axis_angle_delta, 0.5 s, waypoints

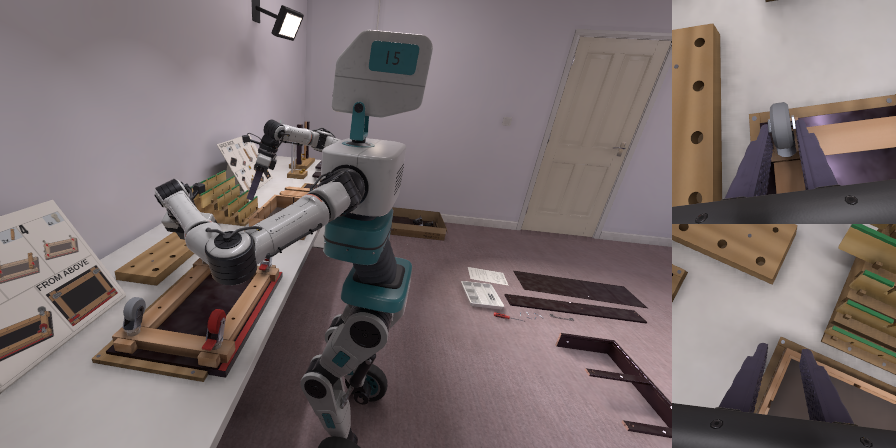R 483 -57 170, 31 15 -94, 43 -90 0, 40. L 456 248 82, 10 -51 -86, -98 -18 -1, 28. Base. Camera -173 984 569, 26 -88 -39, -95 -31 6

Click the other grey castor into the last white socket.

right position: 0.2 0.1 -0.1; rotation: -0.37 0.93 -0.04 0.2
left position: 0.1 0.1 -1.4; rotation: 0.73 0.35 -0.58 0.4; gripper: 0.0
base: 0.0 0.0 0.0
